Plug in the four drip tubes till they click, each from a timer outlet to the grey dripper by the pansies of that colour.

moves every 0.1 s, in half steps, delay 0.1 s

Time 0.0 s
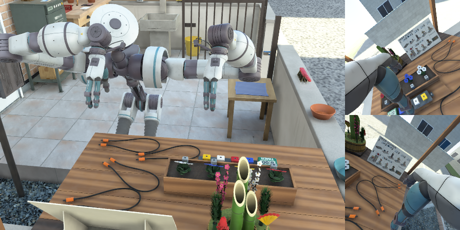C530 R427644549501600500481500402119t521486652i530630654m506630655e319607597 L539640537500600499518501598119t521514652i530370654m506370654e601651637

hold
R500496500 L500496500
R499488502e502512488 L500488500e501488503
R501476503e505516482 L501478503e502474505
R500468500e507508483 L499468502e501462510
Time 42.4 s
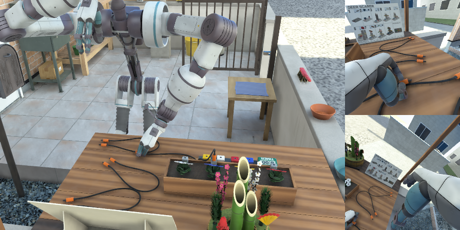C530 R427588549500600500481500402119t521486652i530630654m506630655e328581593 L459727561455589509519500598002t524460634i527432637m509444579e549585577

L499508493m500501502
hold
Lt500493498i501506497m500500501
L501506498i501507496m500499500
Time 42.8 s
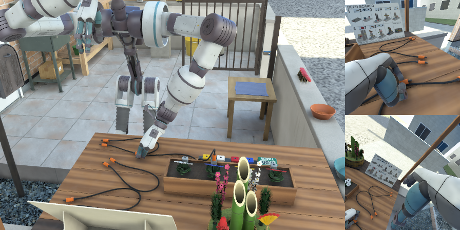C530 R427588550500600500481500402119t521486652i530630654m506630655e328581593 L459728559455589509519500598002t524461633i527433637m509445580e549585576

Lt500492498m500499499
L500500500i501508496
Lm500500499
Lm500500499
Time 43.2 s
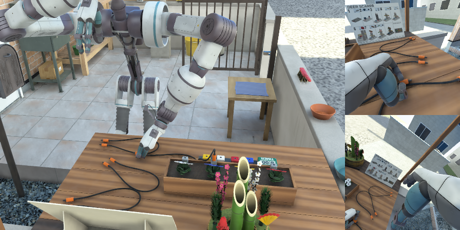C530 R427588549500600500481500402119t521486652i530630654m506630655e328581593 L459728559456589509519500598002t524461634i527433637m509444580e549584576

Lt501492497i502508495
hold
L500500500
hold
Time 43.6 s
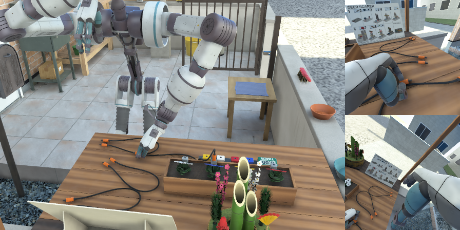C530 R427588549500600500481500402119t521486652i530630654m506630655e328581593 L459728559455589509519500598002t524460634i528433637m509444579e549584576

hold
hold
hold
L500504500t500496498i500502497m500501503
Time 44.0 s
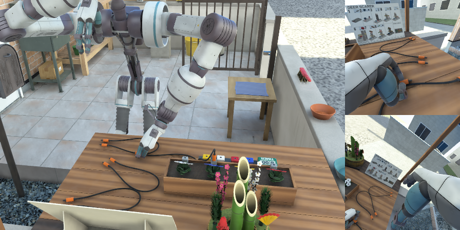C530 R427588549500600500481500402119t521486652i530630654m506630655e328581593 L459727559455589509519500598002t524460634i528433637m509444579e549584577

L500508500t500503500i499491498m500500507
Lt500507500i498484498m500501512
Lt499509502i497484500m500501510
Lt499509501i499491500
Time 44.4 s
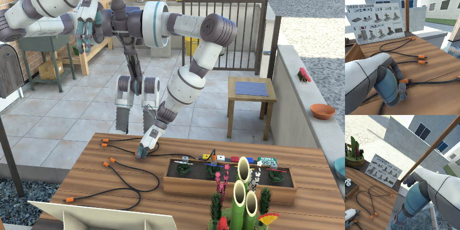C530 R427588549500600500481500402119t521486652i530630654m506630655e328581593 L459728559455589509519500598007t525462632i527424635m509445586e549585576

Lt499508501m500500502
Lt499507501m500500501
hold
Lt498504502
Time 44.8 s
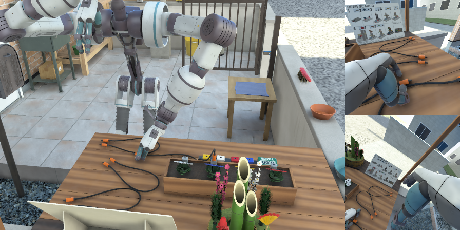C530 R427588549500600500481500402119t521486652i530630654m506630655e328581593 L459728559455589509519500598018t525469632i526415635m509446592e549585576

hold
hold
L502502501
hold
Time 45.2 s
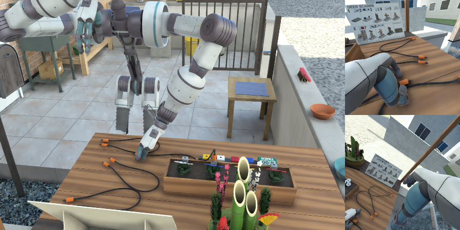C530 R427588549500600500481500402119t521486652i530630654m506630655e328581593 L459728559455589509519500598019t524469633i526415635m509446593e549585576

L501500503
Lt498502502
L500502500
hold
Lt499501501
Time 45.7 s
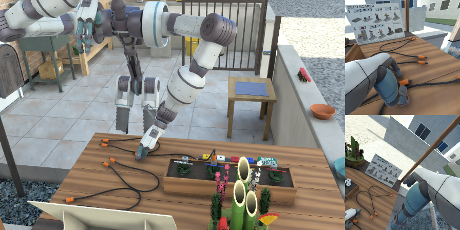C530 R427588549500600500481500402119t521486652i530630654m506630655e328581593 L459728559455589509519500598019t524470634i526415635m509446593e549584576

Lt499501500
L501508503499494502500
L502512505499488502500t499500500
L500500500500500500500
hold
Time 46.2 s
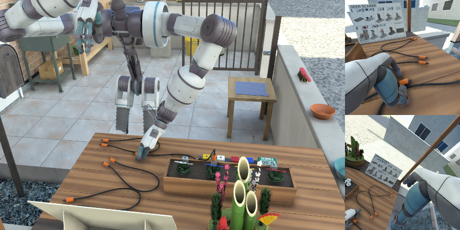C530 R427588549500600500481500402119t521486652i530630654m506630655e328581593 L460728559455589507515500599018t524469632i526415635m509446593e549586576

hold
L500502500t501500500
hold
hold
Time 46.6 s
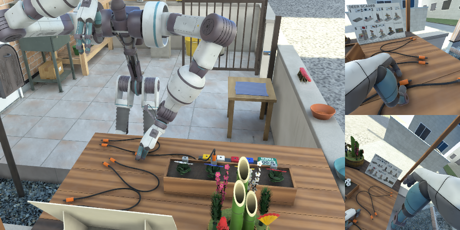C530 R427588549500600500481500402119t521486652i530630654m506630655e328581593 L459728559455589508517500598018t523469633i526415635m509446593e549585576

Lt500500501
Lt500498500i500502500
L500504500t500495500i500504500
L500506500i500504501
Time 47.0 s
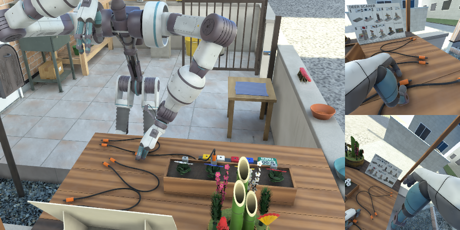C530 R427588549500600500481500402119t521486652i530630654m506630655e328581593 L459728559455589508517500598018t524469633i526416635m509446593e549585576

Lt500500501i500504500
L499506497t500502500i501505500
Li501505500
Li501505500
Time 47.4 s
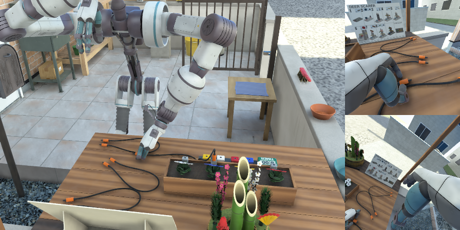C530 R427588549500600500481500402119t521486652i530630654m506630655e328581593 L459728559455589508517500598013t525467633i526421635m509446593e549585576

Li500505500
Li500505500
Li500505500
Li500505500
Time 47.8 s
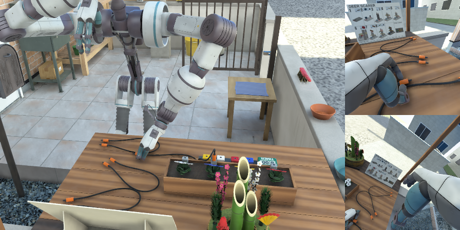C530 R427588549500600500481500402119t521486652i530630654m506630655e328581593 L459728559455589508517500598010t525467632i527428635m509446593e549585576

Li500505500
Li500505500
Li501505499
Li501505499
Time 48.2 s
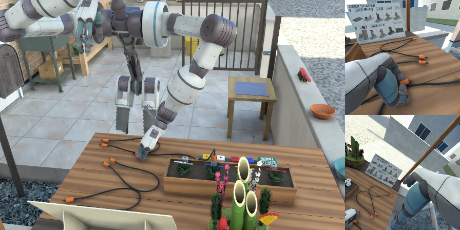C530 R427588549500600500481500402119t521486652i530630654m506630655e328581593 L459728559455589508517500598007t525467632i528434636m509446593e549585576

Lt500497501i501502499m500500499
Lt499496500i500502498m500500497
L500500500t500495500i500503498m500500496
L499502497t500496499i501505497m500500496
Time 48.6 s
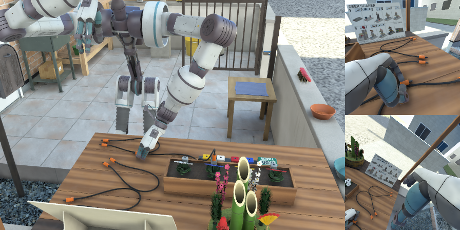C530 R427588549500600500481500402119t521486652i530630654m506630655e328581593 L460728559455589508517500598005t525466632i528436635m509446591e549585576

Lt500496499i501506497m500500497
Lt500495498i502508496m500500497
Lt500494498
Li501507495
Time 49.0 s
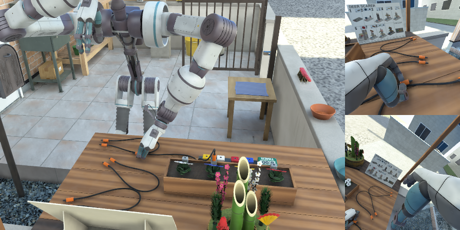C530 R427588549500600500481500402119t521486652i530630654m506630655e328581593 L460728559455589508517500598003t525463633i528435636m509446587e549585576

Lt499499499i499499497m500500502
Lt499504501i498487499m500500505
Lt499505500i498481499m500500507
Lt499506501
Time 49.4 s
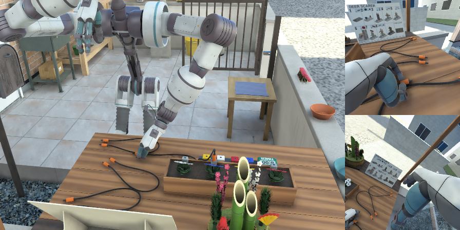C530 R427588549500600500481500402119t521486652i530630654m506630655e328581593 L459728559455589508517500598005t525463633i528431635m509446588e549585576

Lt499505501
Lt498505501
hold
hold
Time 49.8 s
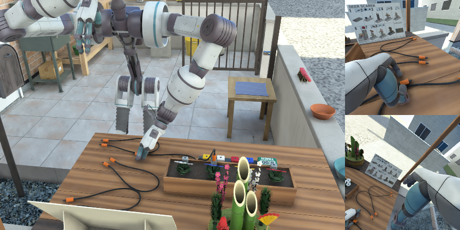C530 R427588549500600500481500402119t521486652i530630654m506630655e328581593 L459728559455589508517500598017t525468632i526415635m509446593e549585576

Lt499503502
hold
hold
hold
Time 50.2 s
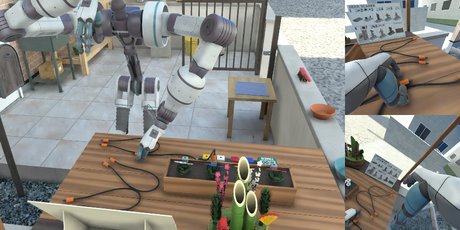C530 R427588549500600500481500402119t521486652i530630654m506630655e328581593 L459728559455589508517500598018t524469633i526415635m509446593e549585576

L501506503
L501510503500498500500
L500500500500500500500t498503502
L500498500500500500500
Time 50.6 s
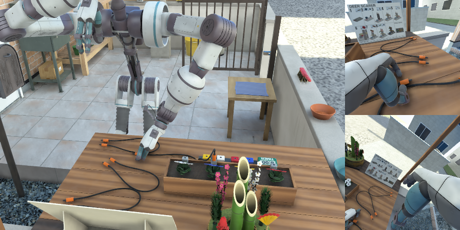C530 R427588549500600500481500402119t521486652i530630654m506630655e328581593 L459728559455589508517500599017t525468632i526415635m509446593e549585576

hold
hold
hold
Lt499502501
hold
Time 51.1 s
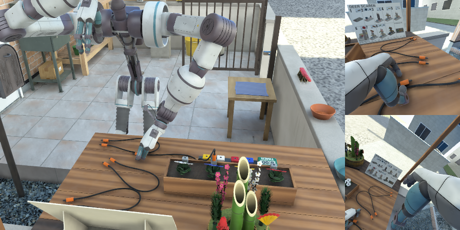C530 R427588549500600500481500402119t521486652i530630654m506630655e328581593 L459728559455589508517500599018t524469634i526415635m509446593e549585576

L500506500t500498500i500503500
L500508500t500496500i500504501
L500508500t500496500i500504500
Lt500502500i501505500
Li501505500
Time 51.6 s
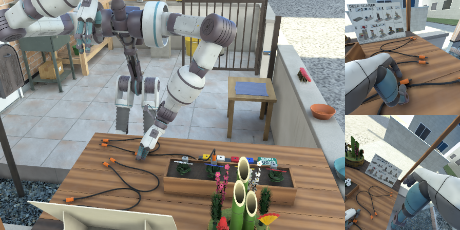C530 R427588550500600500481500402119t521486652i530630654m506630655e328581593 L460728559455589508517499599014t524467633i526419635m509446593e549585576

Li500505500
Li500505500
Li500505500
Li500505500
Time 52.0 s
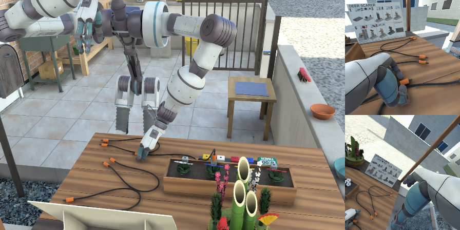C530 R427588549500600500481500402119t521486652i530630654m506630655e328581593 L459728559455589508517499599013t525469632i527425635m509446593e548585576

Li500505500
Li500505500
Li500505500
Li501505500
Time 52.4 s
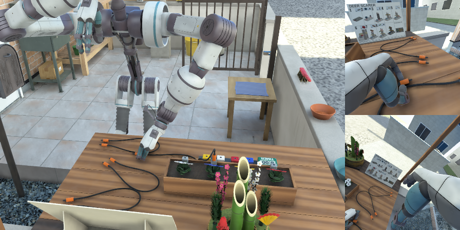C530 R427588549500600500481500402119t521486652i530630654m506630655e328581593 L459728559455589508517499599010t525469632i527432636m509446593e548585576

Li501505499
Lt499500501i500501499
Lt500495500i501504497m500500497
L500500500500500500500t500490498i501508495m500501496
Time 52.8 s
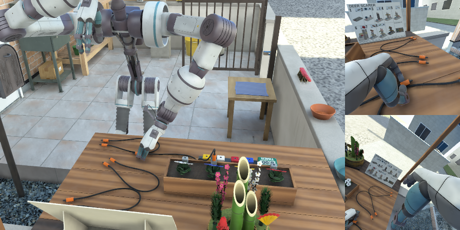C530 R427588549500600500481500402119t521486652i530630654m506630655e328581593 L459728559455589508517499599007t525469632i528437635m509446593e548585576

Lt500489498i502509495m500501496
Lt500489496i502512493m500500496
L499504497t500488495i503515491m500500496
Lm500500496
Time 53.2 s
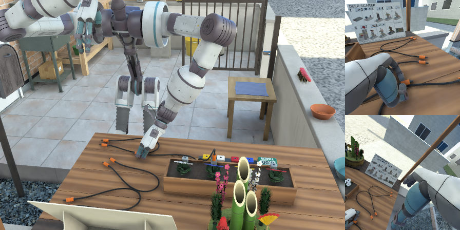C530 R427588549500600500481500402119t521486652i530630654m506630655e328581593 L460728559455589508517499599002t525463633i530435636m509446588e549585576

Lt500488495m500500497
Lt500492496i501508493m500500499
Lt500501499i499491498m500500503
Lt499509500i497477499m500500506
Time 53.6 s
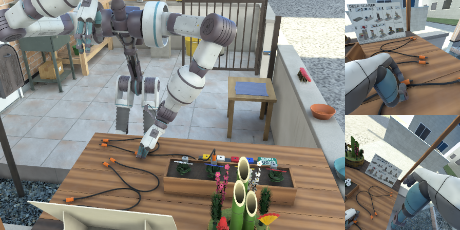C530 R427588549500600500481500402119t521486652i530630654m506630655e328581593 L460728559455589508517499599002t525463633i528435636m509446584e549585576

Lt499511501i497475500m500499505
Lt499513502m500499505
Lt498511501
Li500499500
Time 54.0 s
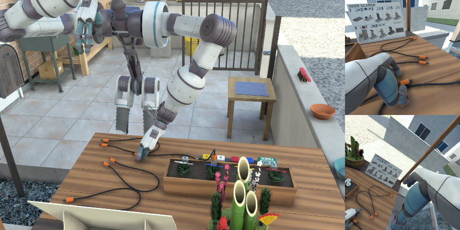C530 R427588549500600500481500402119t521486652i530630654m506630655e328581593 L459728559455589508517499599023t525471632i525410635m509446591e548585576

Lt498506501
hold
Lt499503502
L501504503
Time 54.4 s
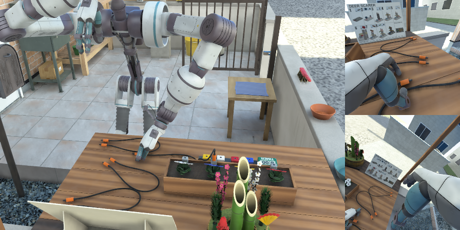C530 R427588549500600500481500402119t521486652i530630654m506630655e328581593 L459728559455589508517499599029t524477632i525409635m509445592e548585576

L500506504t499502502
L501506507
L500506509t499502502
L500506509497498501500
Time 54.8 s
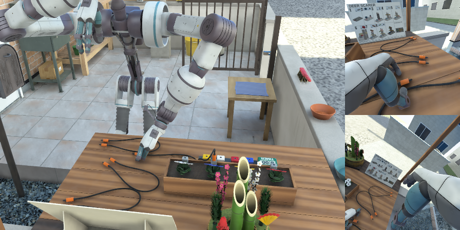C530 R427588549500600500481500402119t521486652i530630654m506630655e328581593 L460728559455589508517499599028t524475633i525409635m509445592e548585576

L499506511
L499506511500500500500
L501506512t499506503
L501504512
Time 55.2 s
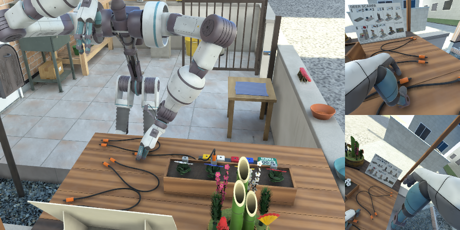C530 R427588549500600500481500402119t521486652i530630654m506630655e328581593 L460728560455589508516500599025t524473632i525409635m509445592e549585576

L501504512t498507503
L500506509
L500506509t498507503
L500506509
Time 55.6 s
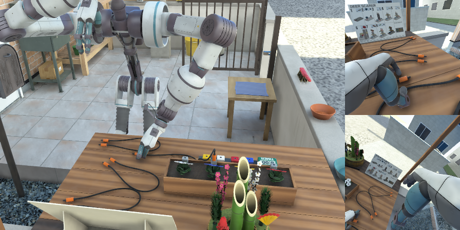C530 R427588549500600500481500402119t521486652i530630654m506630655e328581593 L460728562455589508516499599026t524473633i525409635m509445592e549585576

Lt498508502
hold
Lt498508502
hold
hold
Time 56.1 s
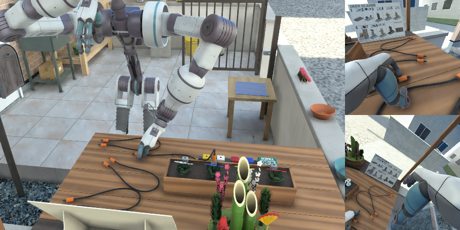C530 R427588549500600500481500402119t521486652i530630654m506630655e328581593 L460728563455589508516499599027t524475633i525409635m509445592e549585576

L501494503t497511505i499497503
L501482503t492515510i498493509
L501472503t491515512i498494512
L500466504497498501500t495509510i498495512
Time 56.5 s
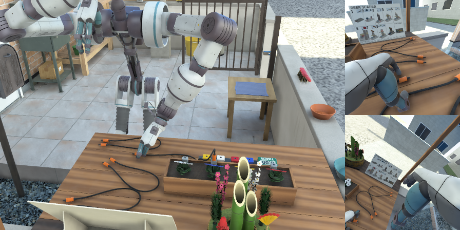C530 R427588549500600500481500402119t521486652i530630654m506630655e328581593 L460725563455589508516499599041t520485641i523403642m509445592e549583577

L500470504497490501500t499503506i499495508
L501476507499482502500t504496504
L501482507501480503500t505494503
L500486504500482500500
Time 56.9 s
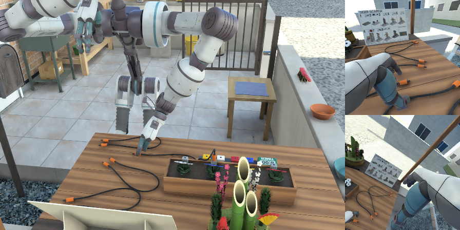C530 R427588549500600500481500402119t521486652i530630654m506630655e328581593 L460719564454589503508500600048t519489650i522397653m509445592e550579578

L499494502500490500500t502499501
hold
Lt499501500
Lt498500500
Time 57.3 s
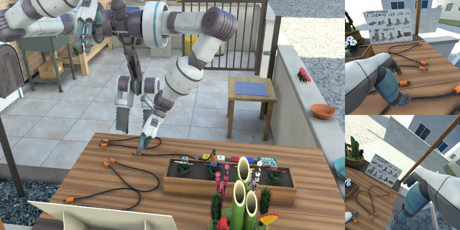C530 R427588549500600500481500402119t521486652i530630654m506630655e328581593 L460718564453588500501500600046t521487652i522397653m509445592e549579578

Lt500500499i500502497
L499504497t501496494i501505491
L498506495500502500500t503492487i502508487
L499508493t503490484i503508487
L499508493500502500500t502491488i502509492
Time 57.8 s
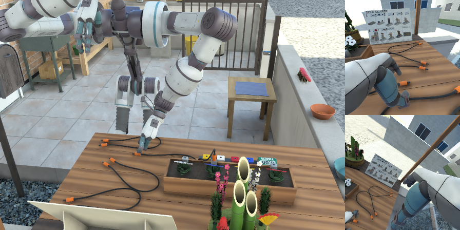C530 R427588549500600500481500402119t521486652i530630654m506630655e328581593 L460719563453588501502500600034t523480642i523406641m509445592e549579578

L498510495t500491494i501508496
L499508493501502498500t499498498i500502499
L499508493i501503500
L498508492498502499500t500501500i500502500
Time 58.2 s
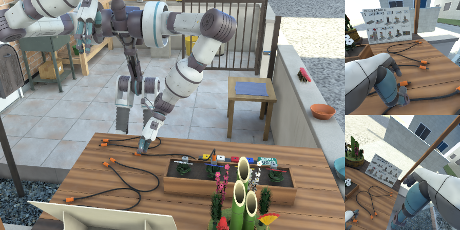C530 R427588549500600500481500402119t521486652i530630654m506630655e328581593 L459721562454589502503500600022t524472633i525413635m509445592e548580577

L499510493t500497500
L499508493500502500500t501498500
L499508493t501495499i501505499m500500498
L499508493500502500500t500498500i500500501m500500501
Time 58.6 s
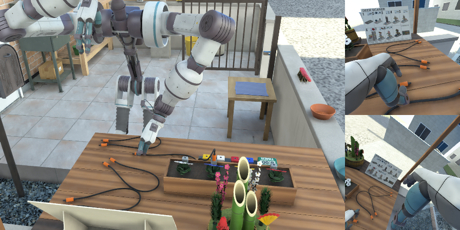C530 R427588549500600500481500402119t521486652i530630654m506630655e328581593 L459722560454589502505500600020t524470633i525415635m509445592e547581576

L498508495t500497499i500502499m499500500
L497508494500502500500t500500501i500498500m500500501
L498508492i500498500
L499508493501502498500
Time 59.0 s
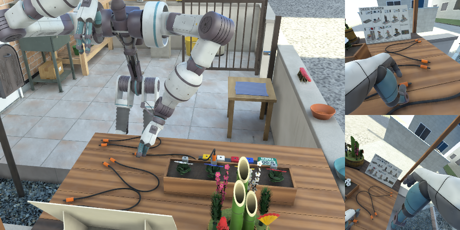C530 R427588549500600500481500402119t521486652i530630654m506630655e328581593 L459724559454589503506500600016t524468633i526417635m509445592e547583576

L501510494
L500510496
L500510500
L500510500
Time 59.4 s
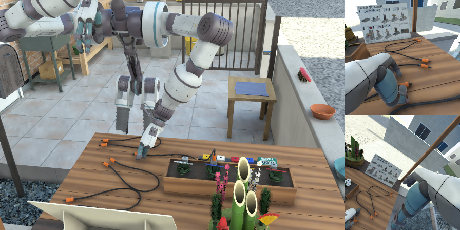C530 R427588549500600500481500402119t521486652i530630654m506630655e328581593 L459726558455589503507500600017t524468634i526415635m509445593e545584575

L500512500
L500512500
L500510500
L500510500
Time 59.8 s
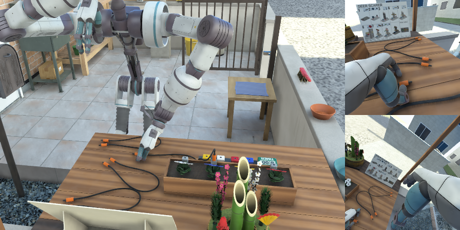C530 R427588549500600500481500402119t521486652i530630654m506630655e328581593 L459729558455589503507500600017t524468634i526415635m509445593e545586574

L500500500
hold
hold
hold
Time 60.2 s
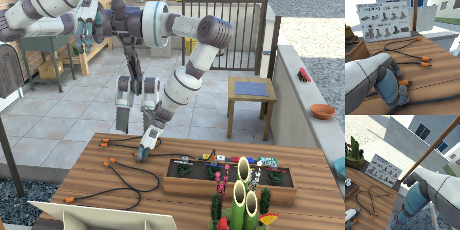C530 R427588549500600500481500402119t521486652i530630654m506630655e328581593 L459729558455589503507500600018t525468633i526415635m509445593e545586574

hold
hold
hold
L500504500t499497500i500503500
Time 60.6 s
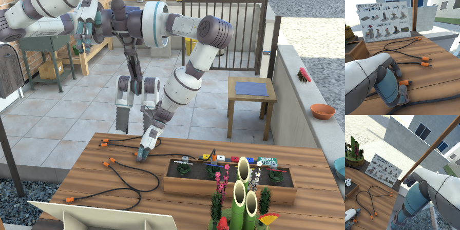C530 R427588549500600500481500402119t521486652i530630654m506630655e328581593 L459729558455589503507500600018t525468633i526415635m509445593e545586574

L500506500t499495500i500505500
hold
Lt499497500i500505500
Li500505500
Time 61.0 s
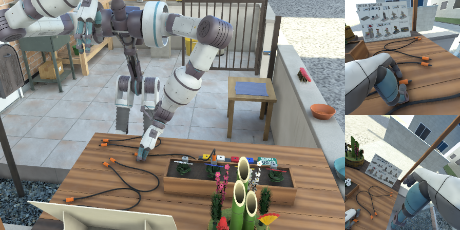C530 R427588549500600500481500402119t521486652i530630654m506630655e328581593 L459729558455589503507500600012t525465633i526420635m509445593e545586574

Lt499498500i500505500
Lt499497500i500505500
Lt499497500i500505500
Lt499497500i500505500
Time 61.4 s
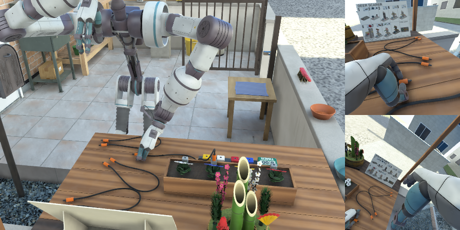C530 R427588549500600500481500402119t521486652i530630654m506630655e328581593 L458729558455589503507500600007t525463633i527426635m509445593e545586574

Lt499496500i500505500
Lt499500500i500502500
Lt500497499i501503498m500500499
Lt500492497i501507496m500501496
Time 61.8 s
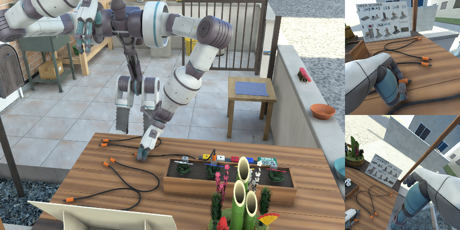C530 R427588549500600500481500402119t521486652i530630654m506630655e328581593 L458729558455589503507500600003t525461633i527430636m509445593e545586574

Lt501488496i502510494
Lm500500496
Lt500488496i502511495m500500496
L501500498499502502500m500500496
